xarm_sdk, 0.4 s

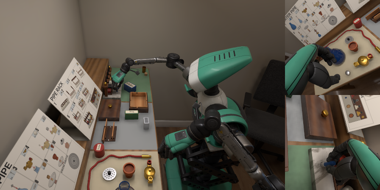R 635 -363 66, 18 -13 -98, 66 76 2, 5, tips 15 35 124, 24 55 125, 7 55 125, -10 43 56, -22 42 51. L 374 360 262, 0 0 -100, -100 -1 0, 31, tips 15 -24 124, 23 -70 125, 6 -70 125, -10 -41 66, -21 -39 59. Base. Camera 533 805 867, -6 -80 -59, -100 4 5
right.set_servo_cartesian([635.3, -362.5, 66.2, 179.1, 12.8, 138.8])
right.set_gripper_position(44)
right.move_thumb(15.4, 35.2, 124.0)
right.move_index(24.1, 55.5, 125.1)
right.move_middle(6.8, 54.7, 125.1)
right.move_ring(-10.0, 43.0, 55.8)
right.move_little(-21.9, 42.0, 50.8)
left.set_servo_cartesian([373.7, 360.5, 262.3, 179.8, 0.0, -89.5])
left.set_gripper_position(272)
left.move_thumb(14.8, -24.0, 124.2)
left.move_index(23.5, -69.6, 125.4)
left.move_middle(6.2, -69.8, 125.4)
left.move_ring(-9.8, -40.5, 66.1)
left.move_little(-21.4, -39.2, 59.4)
base.move(0.0, 0.0, 0.0)

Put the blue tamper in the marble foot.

right.set_servo_cartesian([636.0, -362.7, 56.5, 179.0, 12.8, 138.8])
right.set_gripper_position(0)
right.move_thumb(15.4, 45.1, 121.0)
right.move_index(22.7, 50.9, 123.6)
right.move_middle(6.3, 49.7, 122.5)
right.move_ring(-10.2, 43.2, 55.7)
right.move_little(-21.5, 41.8, 51.3)
left.set_servo_cartesian([373.6, 360.3, 262.3, 179.8, 0.0, -89.5])
left.move_thumb(14.7, -24.0, 124.2)
left.move_index(23.5, -69.3, 125.3)
left.move_ring(-9.8, -40.5, 66.2)
left.move_little(-21.4, -39.5, 59.6)
